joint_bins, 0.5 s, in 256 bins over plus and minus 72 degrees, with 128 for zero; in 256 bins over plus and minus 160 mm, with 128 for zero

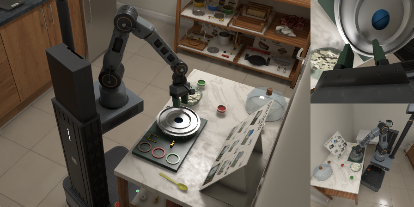R joints 49 8 131 -26 36 -118, 256 -296 101, -11 -26 -96, -99 2 11, 46. Torso joints 505. Base. Camera -742 -1157 1222, 52 55 -65, 74 -68 2

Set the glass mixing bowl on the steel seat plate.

88 138 122 82 136 184 100 128 128 128 128
